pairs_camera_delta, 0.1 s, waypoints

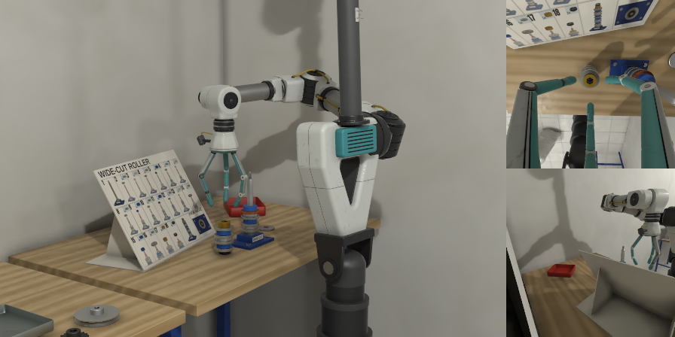R -82 94 2063, 0 98 17, 90 -7 44, 65, tips 0 -39 199, 34 20 200, -34 19 200. Base. Camera 606, 0 -98 -17

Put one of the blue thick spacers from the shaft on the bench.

position x=+25 y=-85 z=+23 rotation rx=-0.1 ry=-0.1 rz=-0.6 grip=+1 thumb thumb_x=+0 thumb_y=+0 thumb_z=+0 index index_x=+0 index_y=+0 index_z=+0 middle middle_x=+0 middle_y=+1 middle_z=+0 | base forward=+0 left=+0 turn_left=+0.0
